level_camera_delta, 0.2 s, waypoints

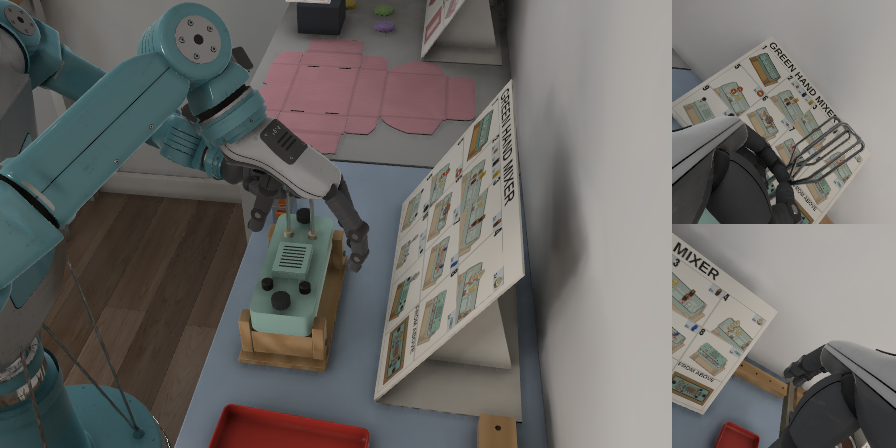R -36 466 523, 0 100 0, 91 0 -42, 96, tips 15 -12 123, 21 106 124, 4 106 125. L -71 596 750, 37 1 -93, -92 -13 -37, 0, tips 16 -39 105, 19 -53 108, 6 -44 64. Base. Camera 768, -1 65 76, 100 1 0

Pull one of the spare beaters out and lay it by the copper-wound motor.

R499499500 L497473506502500501500t504485491i503516488m500499498 B500500500
